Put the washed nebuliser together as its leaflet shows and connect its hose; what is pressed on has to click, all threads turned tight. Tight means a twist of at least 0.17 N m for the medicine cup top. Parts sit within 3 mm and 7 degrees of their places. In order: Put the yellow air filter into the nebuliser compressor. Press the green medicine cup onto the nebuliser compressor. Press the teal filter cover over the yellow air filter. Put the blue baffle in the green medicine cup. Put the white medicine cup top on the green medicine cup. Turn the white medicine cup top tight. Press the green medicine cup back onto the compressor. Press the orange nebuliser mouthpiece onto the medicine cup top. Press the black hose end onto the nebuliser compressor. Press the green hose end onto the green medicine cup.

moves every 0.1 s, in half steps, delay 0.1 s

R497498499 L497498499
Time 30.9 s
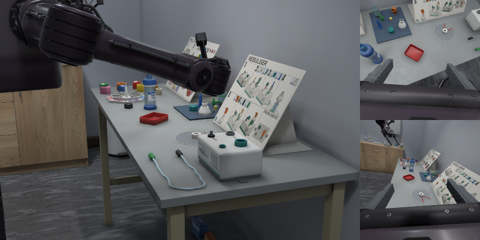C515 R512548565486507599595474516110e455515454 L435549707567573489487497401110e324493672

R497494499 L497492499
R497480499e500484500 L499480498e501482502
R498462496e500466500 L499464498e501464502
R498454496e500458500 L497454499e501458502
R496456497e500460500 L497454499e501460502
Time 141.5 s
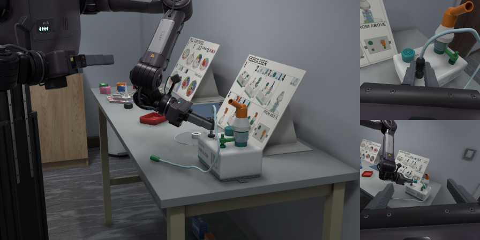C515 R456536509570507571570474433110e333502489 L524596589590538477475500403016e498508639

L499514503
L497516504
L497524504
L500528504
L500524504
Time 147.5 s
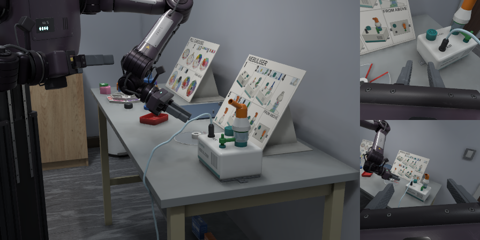C515 R456536509570507571570474433110e333502489 L507595611584549478475500403031e498511665

R494520514500506504460
R493546526500512509460
R491568536500516513460
R490584543501520515500
R490592546499524516460
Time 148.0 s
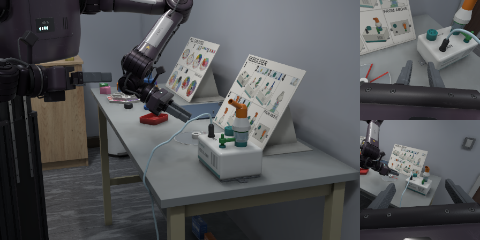C515 R454550516577513562564480425089e333499489 L507595611584549478475500403031e498511665

R488592547500524518460
R488592547500524518466
R489594544500524518500
R489594544500524518500
R487594545500524518500
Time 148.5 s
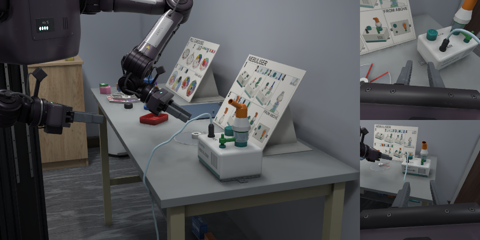C515 R451576528586527543547490412040e332509490 L507595611584549478475500403031e498511665

R487592545500524518500
R487592545501524520500
R487594545499522521500e498578528
R487594545498522519500e501580533
R486594543500524518500
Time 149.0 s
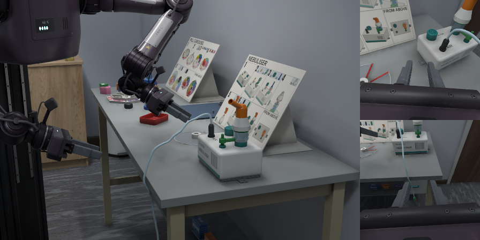C515 R448603540587542524528496404040e330531497 L507595611584549478475500403031e498511665

R484592544500524518500
R484592544500524518500
R486590543500522518500
R489572535500518513500
R490550525500514509500
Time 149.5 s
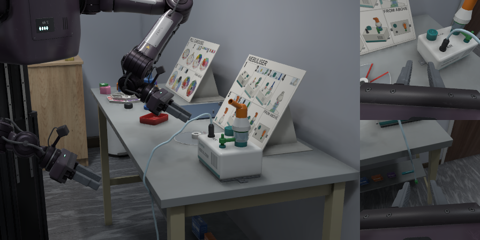C515 R445627551583555506507500400040e331551513 L507595611584549478475500403031e498511665

R493528513
R497508504499502503500
hold
hold
R498498501
